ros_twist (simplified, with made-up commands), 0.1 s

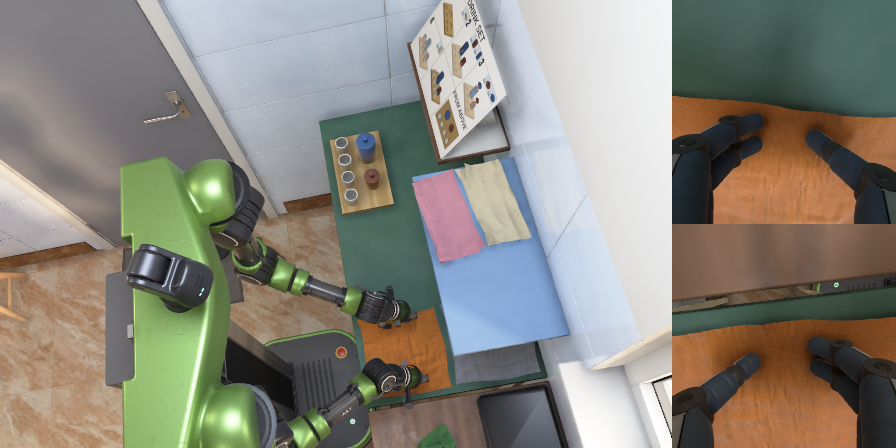R 382 -97 17, 0 0 -100, -100 3 0, 43, tips 0 -30 146, 12 30 147, -12 31 147. L 390 94 17, -1 1 -100, 100 -3 -1, 37, tips 0 28 145, 12 -26 146, -12 -27 146. Base. Camera 366 -329 1825, -6 40 -91, 98 -16 -13

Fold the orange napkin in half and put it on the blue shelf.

right_twist: {linear: {x: 0.000, y: 0.000, z: 0.000}, angular: {x: 0.00, y: 0.00, z: 0.00}}
right_gripper: {position: 0.049}
right_thumb: {thumb_x: 0.000, thumb_y: 0.000, thumb_z: 0.000}
right_index: {index_x: 0.000, index_y: 0.000, index_z: 0.000}
right_middle: {middle_x: 0.000, middle_y: 0.000, middle_z: 0.000}
left_twist: {linear: {x: -0.008, y: -0.002, z: -0.003}, angular: {x: 0.00, y: -0.04, z: 0.00}}
left_gripper: {position: 0.015}
left_thumb: {thumb_x: 0.000, thumb_y: -0.022, thumb_z: -0.002}
left_index: {index_x: 0.000, index_y: 0.017, index_z: -0.005}
left_middle: {middle_x: 0.000, middle_y: 0.015, middle_z: -0.005}
cmd_vel: {linear: {x: 0.000, y: 0.000}, angular: {z: 0.00}}
